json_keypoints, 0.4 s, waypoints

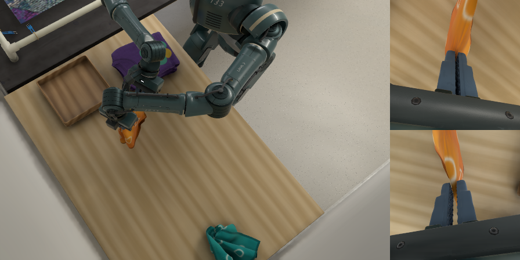R 487 124 990, 44 15 -88, 39 -92 4, 7. L 575 160 988, -6 -7 -100, -40 92 -4, 3. Base. Camera 789 751 2298, -28 -30 -91, -80 60 4
{"right": {"points": [433.9, 105.9, 1095.8, 481.8, 136.4, 989.2, 492.4, 111.1, 990.2]}, "left": {"points": [582.8, 168.9, 1107.4, 570.8, 170.4, 987.5, 579.8, 149.7, 988.4]}, "base": [0.0, 0.0, 0.000]}

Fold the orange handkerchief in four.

{"right": {"points": [448.6, 35.6, 1101.1, 495.3, 72.2, 996.1, 509.3, 52.5, 998.2]}, "left": {"points": [578.4, 132.5, 1113.7, 574.2, 129.4, 993.4, 586.2, 112.9, 995.1]}}
